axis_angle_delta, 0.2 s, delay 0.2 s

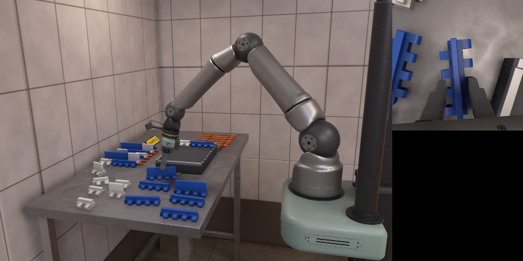R 601 -156 55, 24 8 -97, 32 -95 0, 28. Base. Camera 149 1017 507, 25 -94 -24, -97 -25 -2

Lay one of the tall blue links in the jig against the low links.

position: 0.3 0.1 -1.3; rotation: 0.69 0.00 -0.72 0.3
base: 0.0 0.0 0.0
